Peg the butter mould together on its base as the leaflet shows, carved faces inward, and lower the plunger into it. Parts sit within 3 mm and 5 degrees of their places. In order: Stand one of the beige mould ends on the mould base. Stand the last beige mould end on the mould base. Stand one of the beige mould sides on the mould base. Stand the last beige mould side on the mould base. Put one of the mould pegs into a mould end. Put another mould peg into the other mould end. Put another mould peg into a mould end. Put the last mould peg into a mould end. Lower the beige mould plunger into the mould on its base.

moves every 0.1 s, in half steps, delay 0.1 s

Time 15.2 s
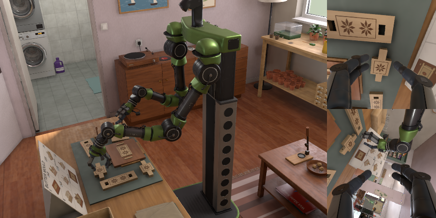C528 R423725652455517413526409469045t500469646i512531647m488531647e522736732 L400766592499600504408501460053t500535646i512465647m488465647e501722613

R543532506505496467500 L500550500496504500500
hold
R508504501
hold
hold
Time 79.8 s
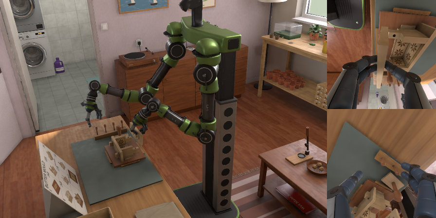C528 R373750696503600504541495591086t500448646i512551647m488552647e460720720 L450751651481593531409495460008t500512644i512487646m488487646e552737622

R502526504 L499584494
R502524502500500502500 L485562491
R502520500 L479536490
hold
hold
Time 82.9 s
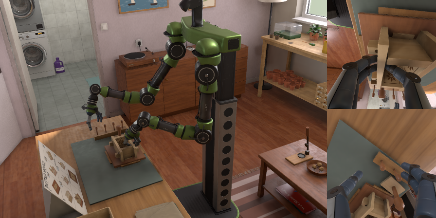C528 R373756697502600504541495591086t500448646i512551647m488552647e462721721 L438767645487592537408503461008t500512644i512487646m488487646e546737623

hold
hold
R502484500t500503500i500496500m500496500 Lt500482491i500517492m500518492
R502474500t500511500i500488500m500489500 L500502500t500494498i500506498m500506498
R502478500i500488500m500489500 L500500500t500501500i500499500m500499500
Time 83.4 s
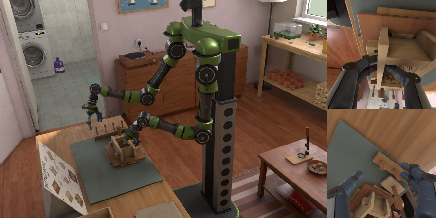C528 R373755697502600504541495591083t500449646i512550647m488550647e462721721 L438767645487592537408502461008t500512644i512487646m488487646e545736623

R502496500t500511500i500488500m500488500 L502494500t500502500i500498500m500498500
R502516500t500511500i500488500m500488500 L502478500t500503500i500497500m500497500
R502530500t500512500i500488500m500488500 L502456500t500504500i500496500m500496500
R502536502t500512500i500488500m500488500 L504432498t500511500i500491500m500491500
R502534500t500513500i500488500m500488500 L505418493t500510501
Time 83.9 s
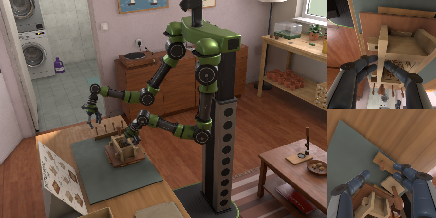C528 R373757697502600504541495591048t500467646i512531647m488532647e462721721 L438762645486592537408502461017t500516645i512483646m488483647e545736623

R504530500t500504499i500498499m500497499 L507416487
R504524500t500513496i500490498m500490498 L510426483
R504516500t500504500i500495500m500495500 L509450485
Rt500511497i500492498m500491498 Lt500501500
Rt500499502i500500501m500499501
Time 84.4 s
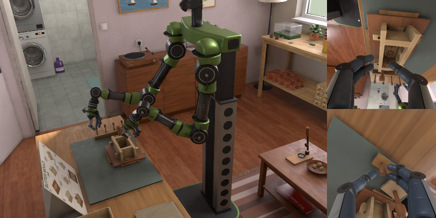C528 R373762697502600504541495591023t500481644i512520646m488520646e463722721 L439747642486592537408502461033t500525646i512475646m488476647e540736624

Rt500505499i500496499m500496499
R502498500t500496501i500501501m500501501
Rt500497501
Rt500502501i500497501m500497501
R502500500t500503501
Rt500504500m500496500
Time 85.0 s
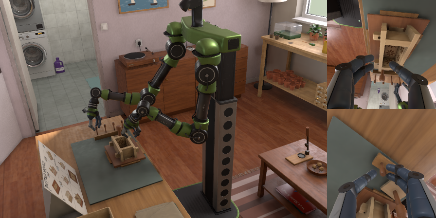C528 R373763697502600504541495591018t500482645i512518646m488517647e463722721 L439747642486592537408502461033t500526646i512475646m488475647e539736624

R502500500t500505500i500495500m500495500
Rt500505500i500495500m500495500
Rt500505500i500495500m500495500
Rt500505500i500495500m500495500
Rt500501500i500499500m500499500
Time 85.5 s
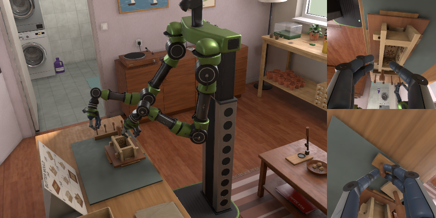C528 R373763697502600504541495591007t500488646i512512647m488512647e463722721 L439747642486592537408502461033t500526646i512475646m488475647e539736624

Rt500504498i500498499m500497498
Rt500507496i500495497m500494497
Rt500509496i500494497m500493497
hold
R502488500m500492497
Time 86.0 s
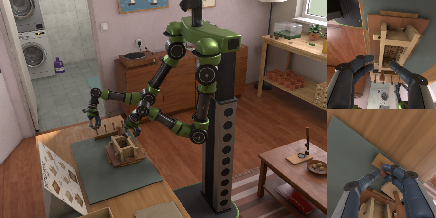C528 R373763697502600504541495591004t500490645i512510646m488511647e463722721 L439747642486592537408502461033t500526646i512475646m488475647e539736624

R502468500
R504444496
R509422489
R523414472
R543416448502500500500
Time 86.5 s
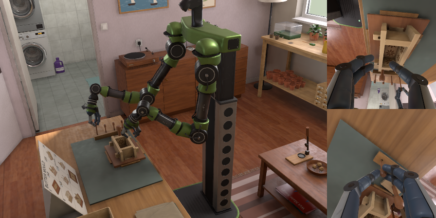C528 R374753696502600504541495591004t500490645i512510646m488511646e462721721 L439747642486592537408502461033t500526646i512475646m488475647e539736624

R561428426
R572442413
R578454406
R580462404
R580468404
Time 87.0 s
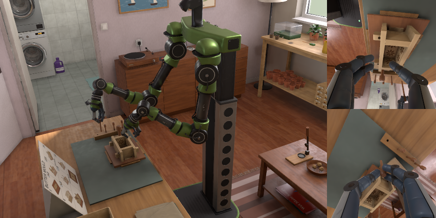C528 R387740679502600505541494591004t500490645i512510646m488511646e466723714 L439747642486592537408502461033t500526646i512475646m488475647e539736624

R580476404
R572492413502500498500
R558518430
R540540454
R522552478
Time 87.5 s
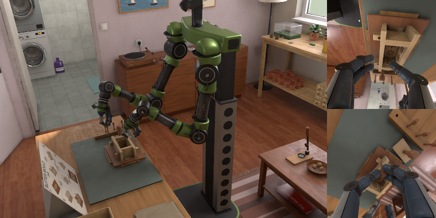C528 R401738661502600506541493591004t500490645i512510646m488511646e473725707 L439747642486592537408502461033t500526646i512475646m488475647e539736624

R509544493
R504528500
hold
hold
hold
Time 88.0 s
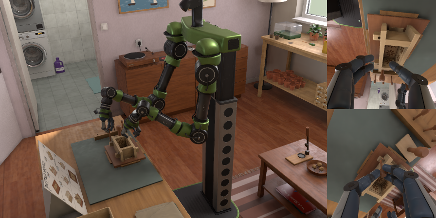C528 R403746659503600506541493591004t500490645i512510646m488511646e477727708 L439747642486592537408502461033t500526646i512475646m488475647e539736624

R511500505498500498500
R517502508498500496500
R515506509
R511508505
R504512502
R502514500
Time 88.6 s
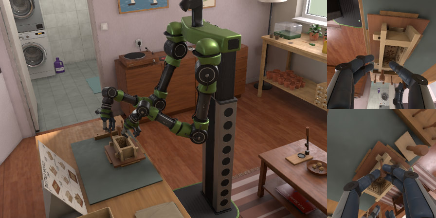C528 R405746660504600505541493591004t500490645i512510646m488511646e478728709 L439747642486592537408502461033t500526646i512475646m488475647e539736624

R500512500
hold
hold
hold
R502514500500500498500
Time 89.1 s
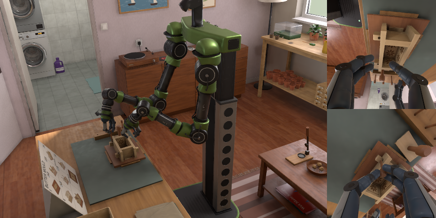C528 R405749660505600505541493591004t500490645i512510646m488511646e479728709 L439747642486592537408502461033t500526646i512475646m488475647e539736624

R502530500
R502544500
R502548502
R502540502
R502530502
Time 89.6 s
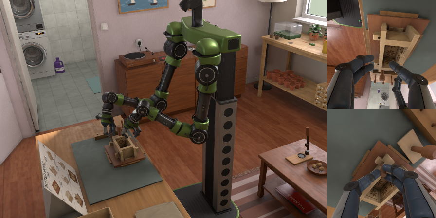C528 R405756660506600505540493591004t500490645i512510646m488511646e480729710 L439747642486592537408502461033t500526646i512475646m488475647e539736624

hold
hold
hold
hold
R502500500t500503499i500497499m500496499 L501498490500496500500
Rt500501500i500499500m500499500 L502498476500494500500
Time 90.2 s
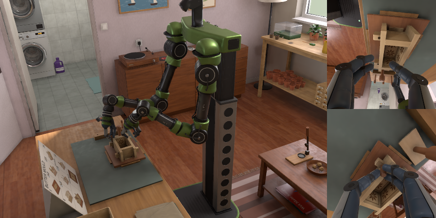C528 R405759660506600505541493591004t500490645i512510646m488511646e482729711 L439747642486592537408502461033t500526646i512475646m488475647e539736624

Rt500498500i500502500m500502500 L503498464500492500500
R502494500t500497500i500503500m500503500 L502500458500490500500
R502476500t500496500i500504500m500504500 L502500454500488500500
R499456506t500492500i500508500m500507500 L501500450500486500500
R489446531500504500500i500506500 L503498447500486500500
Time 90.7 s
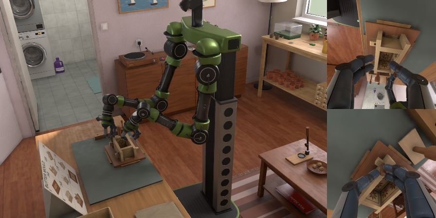C528 R405757660506600505541493591011t500486645i512514646m488514647e481729711 L439747634484592536411503454033t500526646i512475646m488475647e540736623

R477448560500508502500 L503498445500486500500
R464464592500512502500 L503498444498484500500
R456480611500516502500i500501500 L501498446498484500500
R451492621500518502500 L501498448498486500500
R449498623500518502500 L501500450500486500500
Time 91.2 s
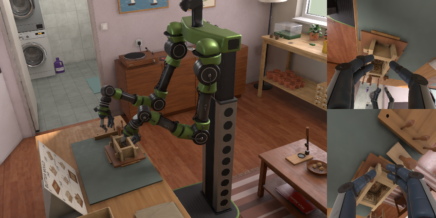C528 R398749676505600504548494588023t500480645i512519646m488520647e478729714 L439747622480592534417503445033t500526646i512475646m488475647e541736622

R449506621500516502500 L502500452500488500500
R452516615500516502500 L502500456500488500500
R462536594500512502500 L502498460498490500500
R474554569500510502500 L503498464498490500500
R486562539 L503498468500492500500
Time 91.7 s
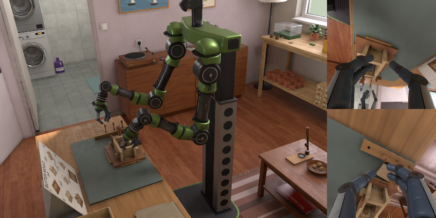C528 R388753700504600503557495582023t500480645i512519646m488520647e475728722 L439747612477592532422503438033t500526646i512475646m488475647e540736621

R495558516 L501500472500492500500
R500540504 L502500480
hold
hold
L502498500
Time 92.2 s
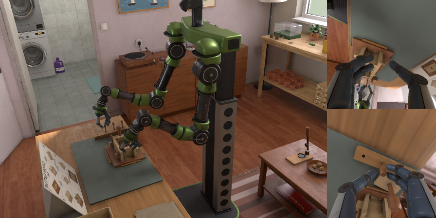C528 R386762703504600504559495581023t500480645i512519646m488520647e477729724 L439747607476592531425503434033t500526646i512475646m488475647e540736620

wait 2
R504500500500500502500t500504500i500496500m500494500
hold
Rt500504500i500496500
Rt500504500i500496500m500494499
Rt500504500i500496500m500494499
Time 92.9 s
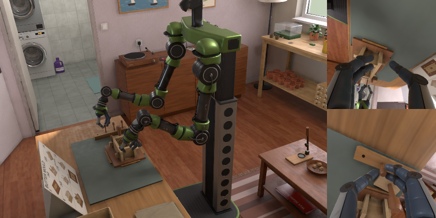C528 R386763703503600504559495581014t500484645i512516646m488514647e478729724 L439747607476592531425503434033t500526646i512475646m488475647e540736620

Rt500504500i500496500m500495500
Rt500504500i500496500m500495500
Rt500499500i500495500m500496500
Rt500501499i500499499m500499499
Rt500505498i500497499m500498499
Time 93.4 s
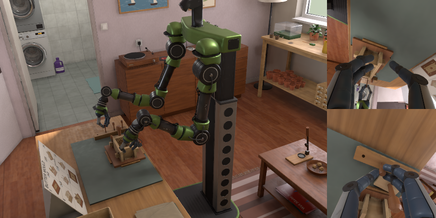C528 R387763703503600504559495581007t500486646i512511647m488508647e478729724 L439747607476592531425503434033t500526646i512475646m488475647e540736620

Rt500509496i500497498m500496498
R502496500t500509497i500495498m500495498
R502478500i500494497
R502456498m500495498
R505430491500498500500i500493497
